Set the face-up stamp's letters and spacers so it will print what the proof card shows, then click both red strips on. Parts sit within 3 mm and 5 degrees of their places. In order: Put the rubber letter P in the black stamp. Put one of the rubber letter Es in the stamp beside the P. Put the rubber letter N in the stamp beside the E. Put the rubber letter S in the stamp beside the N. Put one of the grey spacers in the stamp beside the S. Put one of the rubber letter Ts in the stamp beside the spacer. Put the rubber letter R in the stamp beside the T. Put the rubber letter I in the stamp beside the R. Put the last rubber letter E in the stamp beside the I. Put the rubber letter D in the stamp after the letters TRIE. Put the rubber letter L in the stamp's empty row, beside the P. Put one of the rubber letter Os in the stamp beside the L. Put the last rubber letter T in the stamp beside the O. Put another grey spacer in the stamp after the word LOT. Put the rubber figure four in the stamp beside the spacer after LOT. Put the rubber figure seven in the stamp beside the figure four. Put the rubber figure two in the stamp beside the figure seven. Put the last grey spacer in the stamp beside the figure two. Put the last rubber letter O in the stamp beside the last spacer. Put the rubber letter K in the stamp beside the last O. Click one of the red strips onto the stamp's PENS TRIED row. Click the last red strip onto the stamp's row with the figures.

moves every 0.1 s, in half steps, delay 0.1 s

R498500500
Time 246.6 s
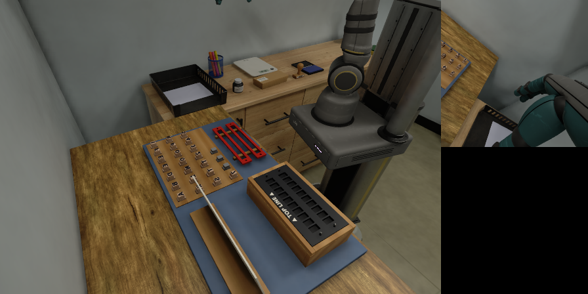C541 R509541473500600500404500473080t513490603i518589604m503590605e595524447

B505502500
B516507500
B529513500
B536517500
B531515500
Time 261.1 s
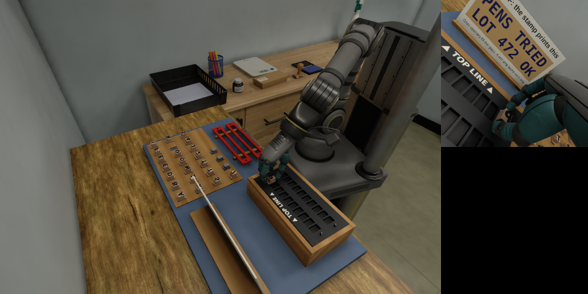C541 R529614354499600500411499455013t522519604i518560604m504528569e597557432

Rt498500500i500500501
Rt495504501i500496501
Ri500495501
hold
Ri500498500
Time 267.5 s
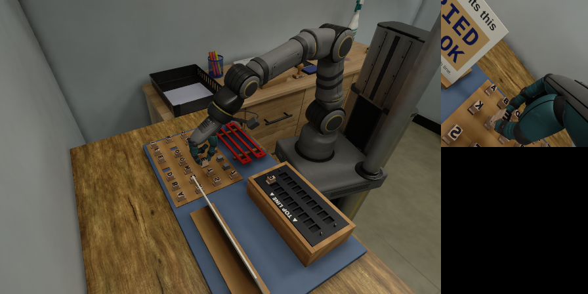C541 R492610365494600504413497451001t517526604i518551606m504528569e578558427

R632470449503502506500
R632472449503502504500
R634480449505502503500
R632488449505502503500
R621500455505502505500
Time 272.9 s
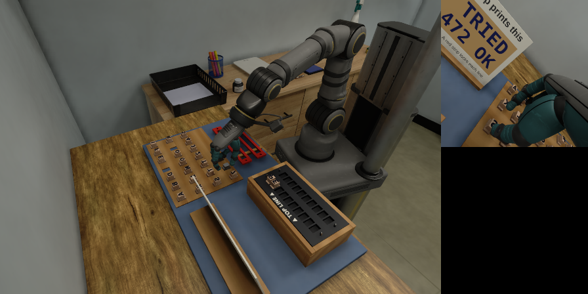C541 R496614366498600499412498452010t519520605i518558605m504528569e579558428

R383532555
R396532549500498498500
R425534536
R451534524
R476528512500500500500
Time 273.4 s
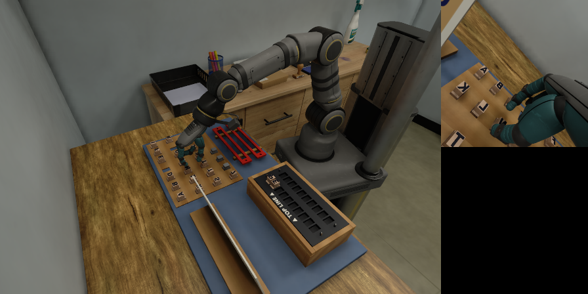C541 R476620375500600500413500451010t519520605i518558605m504528569e565561425

R489520506
hold
R500506500
hold
hold
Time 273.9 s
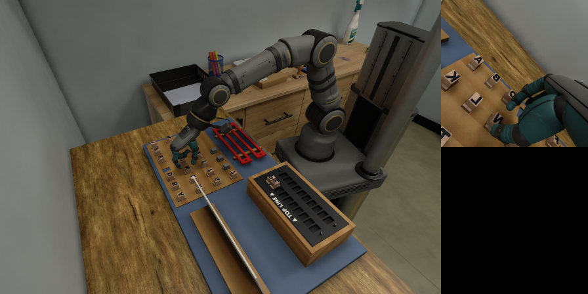C541 R473624376500600500413500452010t519520605i518558605m504528569e564562425

hold
R500514502500498500500
R498528502502496500500
R498530502
hold
R500508502500498500500
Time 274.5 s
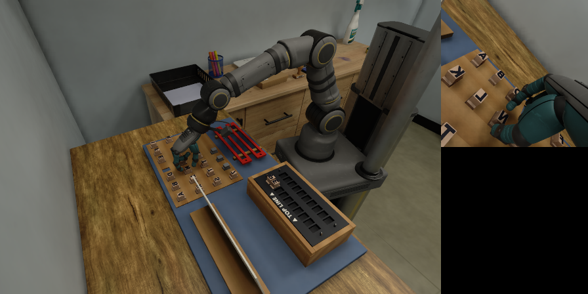C541 R473627376500600501413500450010t519520605i518558605m504528569e563562425

R500502502
hold
hold
Rt499507500i500494500
Ri500493500
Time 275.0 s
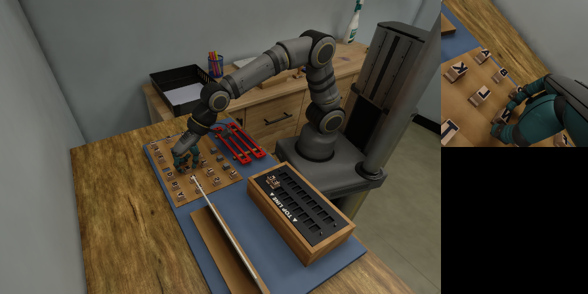C541 R474628376500600500414500449009t518521605i518557605m504528569e563562425

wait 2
Ri500498500
Rt500503499i500497500
Ri500495499
Rt501504498
Rt501504498i500494498
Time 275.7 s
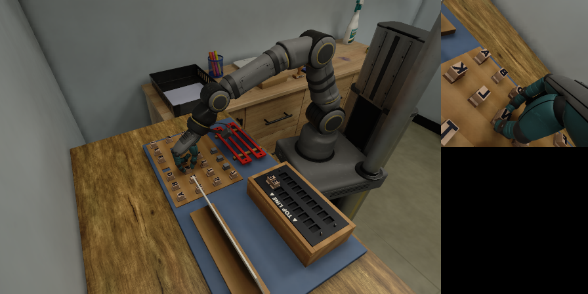C541 R474628376500600500414500450001t518526605i518551606m504528569e563562425

Rt501505498
hold
hold
R500482500
R502462500
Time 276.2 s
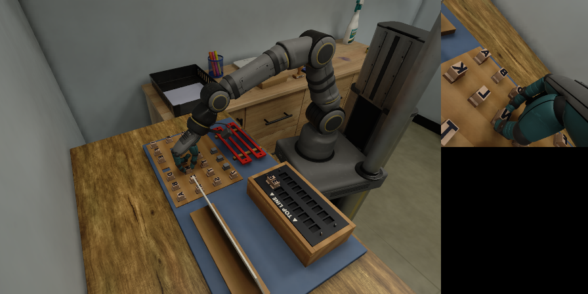C541 R474628376500600500414500450001t518526604i518551605m504528569e563562425

R519438491
R541424479503502504500
R573428462503502506500
R598438450503502506500
R615450444503502506500
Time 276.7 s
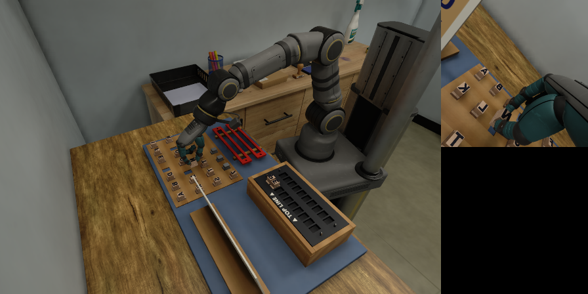C541 R482616372498600502413499450001t518526604i518551605m504528569e572559426

R622456441505502505500
R624458438505502505500
R624460438505502505500
R624462438503502506500
R624468438503502506500
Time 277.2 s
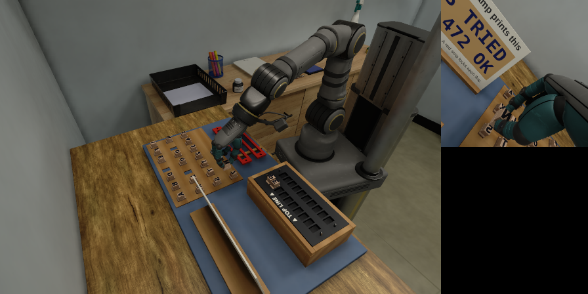C541 R506607360494600504413496451001t518526604i518551605m504528569e585557429

R626476436503502506500
R626488436505502505500
R614500442505500505500
R598512452505500505500
R564522470503502506500
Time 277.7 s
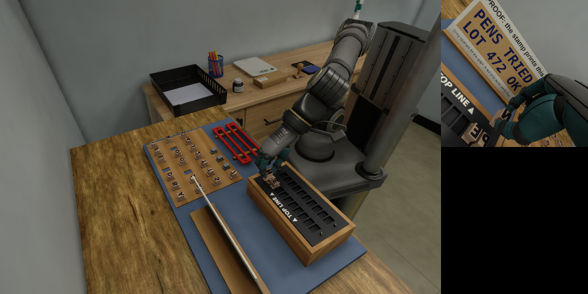C541 R529605348489599507413494452001t518526604i518551605m504528569e591557430

R536530484503502506500
R512528496
R502522500
hold
hold
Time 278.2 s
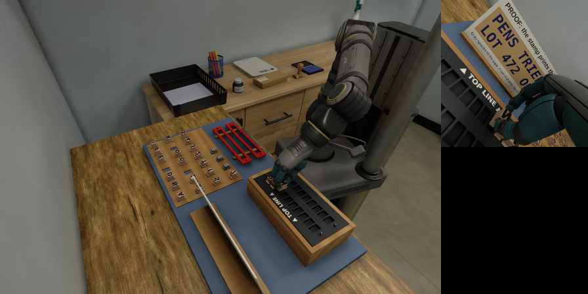C541 R534610346487599508412492453001t518526604i518551605m504528569e591557430

hold
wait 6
R497502505499494504500
R495504507499490508500
R495506507499490508500
R497508505
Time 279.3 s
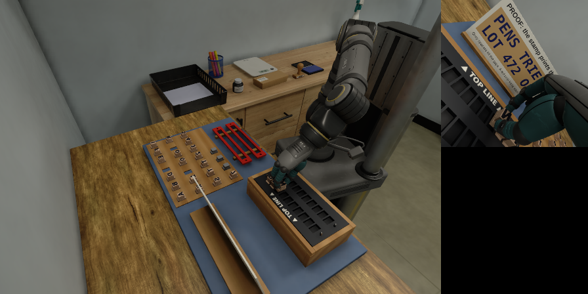C541 R533611347483598507414489449001t518526604i518551605m504528569e592557431

R496508503
R498508502
R500506500
R502504500498500498500
R500504500495500493500
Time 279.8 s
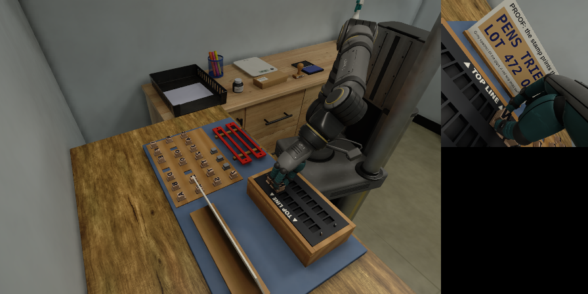C541 R533612347483598507415489448001t518526604i518551605m504528569e592557431

R496504503490500485500
R491508505486500478500
R489510506484500476500
hold
hold
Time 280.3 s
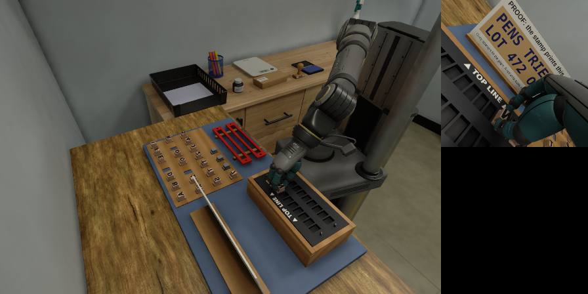C541 R533614347494600499414495449001t518526604i518551605m504528569e592557432

R496500503497500496500
hold
hold
hold
R498500500t502495500i500507500
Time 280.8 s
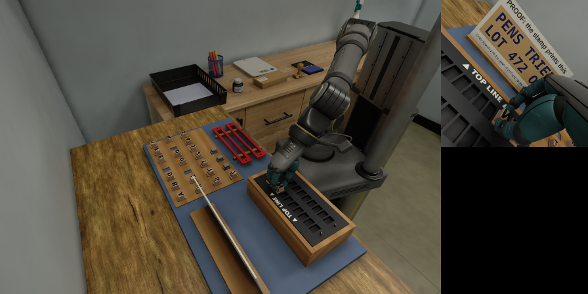C541 R533614347496600498414496449001t518526604i518551605m504528569e592557432

Rt503491500i500512500
Rt505487499i500512499
Rt502493500
Rt498500500i500499500
Rt496504501i500496501
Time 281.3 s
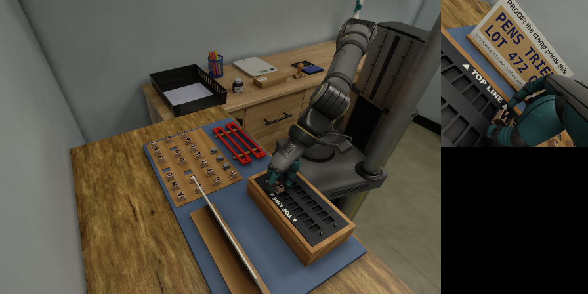C541 R532614347496600498414496449017t522516604i518562605m504528569e592557432

hold
hold
hold
hold
R496482503
R487468508
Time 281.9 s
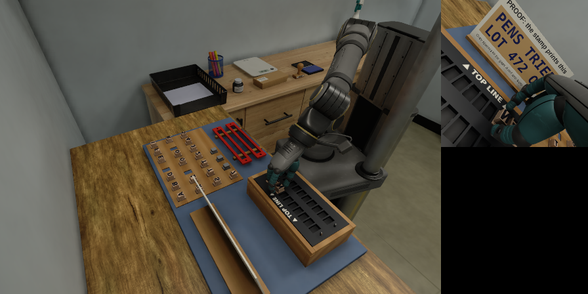C541 R532614347496600498414496449011t519519605i518558606m504528569e592557432

R457464523500500498500
R423472538
R391490553502502498500
R374506560502502498500
R370528563502502498500
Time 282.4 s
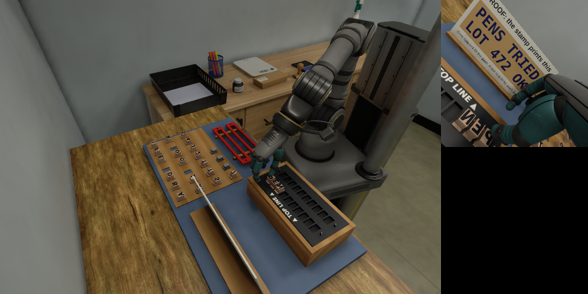C541 R519609354497600499414497450011t519519605i518558606m504528569e589557431

R372544562502502498500
R385556556502502498500
R400558550502502498500
R427552536502502498500t500501500
R453546523500502498500
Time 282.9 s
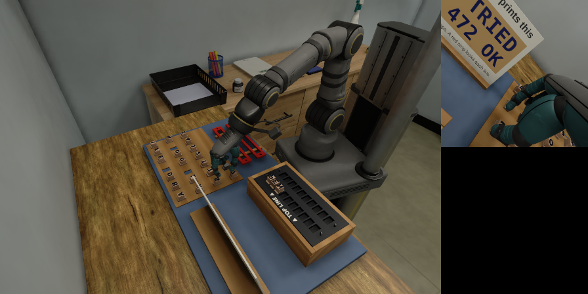C541 R498619364499600500413500450011t519519605i518558606m504528569e579558427

R476534512500502498500
R491524505
R496514503
hold
hold
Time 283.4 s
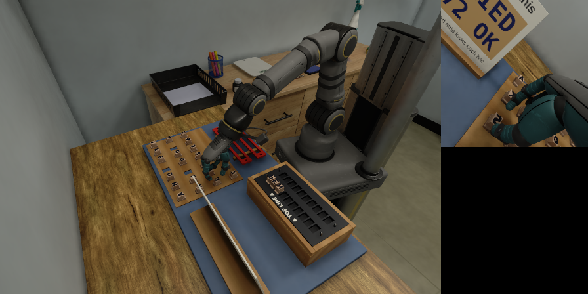C541 R495624365500600500413500451010t519520605i518558606m504528569e577558426

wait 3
R500514502
R502528500
R502528500500498500500
R500518500
hold
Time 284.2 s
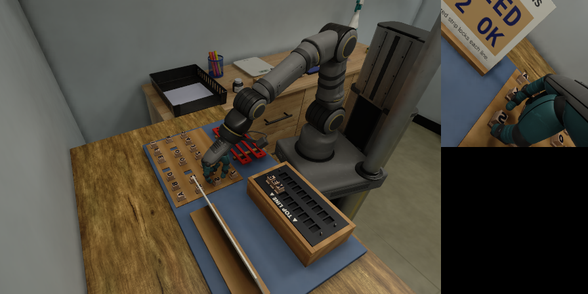C541 R495627365500600500413500451010t519520605i518558606m504528569e576558426

hold
hold
Rt499507500i500494500
Ri500493500
hold
hold
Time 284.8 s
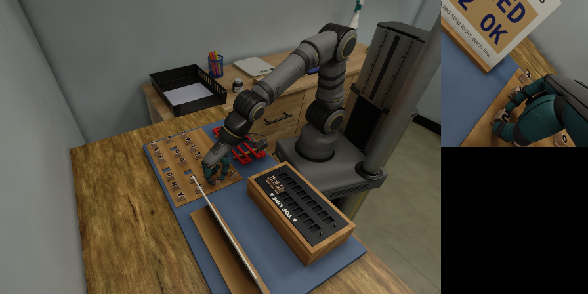C541 R495628365500600500413500450003t518525605i518553606m504528569e576558426

Ri500498499
Rt500502500i499497499
Rt501503499i499496498
Rt501504499i499495498
Rt501505498
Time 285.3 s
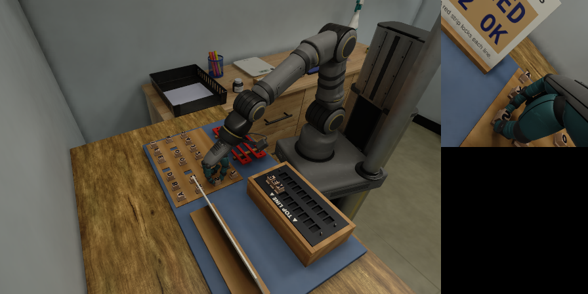C541 R495628365500600500413500450001t518526605i517551605m504528569e576558426

Rt501506498i500495499
hold
hold
R500482500
R502460500
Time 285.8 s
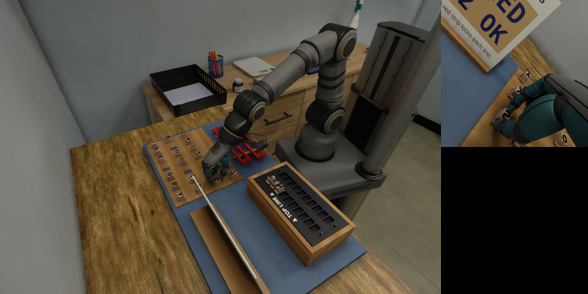C541 R495628365500600500413500450000t519527604i517551605m504528569e576558426

R519432491501500504500
R539414480503502506500
R569410461505502507500
R591414447505502507500
R608424439505500507500
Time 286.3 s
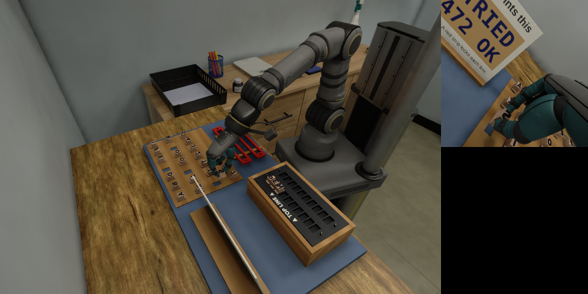C541 R501615362497600502413499451000t519527604i517551605m504528569e583557428

R617436435505500507500
R625456432505500509500
R627476430505502509500
R617494433505502509500
R601508444505502507500
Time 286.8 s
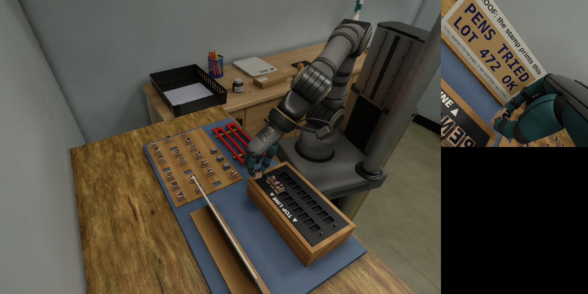C541 R524605349491599505413495451000t519527604i517551605m504528569e589557430

R569522461505500507500
R539530480505500507500
R515530494
R504522499
hold
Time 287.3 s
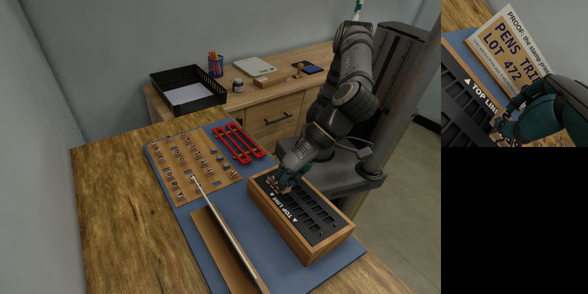C541 R536609342486599509413492452000t519527604i517551605m504528569e588557428

hold
R498502502
hold
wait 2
R497502505500490502500
R497504507499482504500
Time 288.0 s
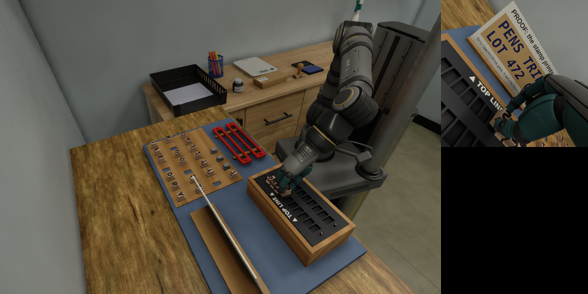C541 R536610342486599509413492452000t519527604i517551605m504528569e588557428

R497506507499482504500
R497506505
R498508502
R498508500500498500500
R500506500
